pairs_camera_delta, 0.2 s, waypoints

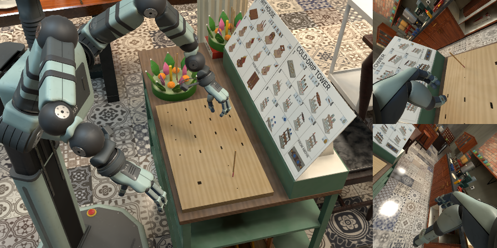R -101 166 961, 2 73 68, 97 15 -18, 81, tips 13 -10 103, 18 89 104, 3 90 105, -11 90 102. L 112 -45 1509, 2 74 68, -87 -32 38, 24, tips 13 -21 104, 20 -58 105, 5 -58 105, -8 -34 55. Base. Camera 1214, -2 -73 -68

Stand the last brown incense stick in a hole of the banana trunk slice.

R: position x=+0 y=+0 z=+0 | L: position x=+19 y=+38 z=-32 rotation rx=+0.4 ry=+1.6 rz=+1.1 grip=-1 thumb thumb_x=+0 thumb_y=+0 thumb_z=+0 index index_x=+0 index_y=+0 index_z=+0 middle middle_x=+0 middle_y=+0 middle_z=+0 ring ring_x=+0 ring_y=+0 ring_z=+0 | base forward=+0 left=+0 turn_left=+0.0
